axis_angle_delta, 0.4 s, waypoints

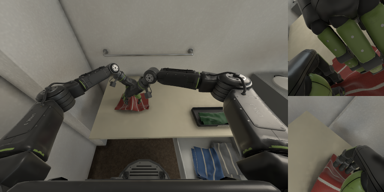R 461 68 888, 2 1 -100, 0 100 1, 57, tips 15 11 124, 21 83 125, 4 83 125, -13 83 122, -28 85 109. L 570 80 846, -1 0 -100, 0 100 0, 0, tips 14 -32 125, 22 -47 125, 2 -48 125, -13 -47 122, -28 -49 110. Base. Head 0 49. Camera 103 1 1359, 66 0 -75, 0 -100 0

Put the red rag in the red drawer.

right position: 0.8 1.0 -2.6; gripper: 5.7; thumb: 0.0 0.0 0.0; index: 0.0 0.1 0.0; middle: 0.0 0.0 0.0; ring: 0.0 0.0 0.0
left position: 0.1 0.2 0.4; rotation: -0.98 0.17 -0.06 0.5; thumb: 0.4 -3.5 -1.5; index: -0.2 1.7 -0.8; middle: 0.2 0.8 -0.4; ring: 0.0 0.0 0.0; little: 0.0 0.0 0.0
base: 0.0 0.0 0.0
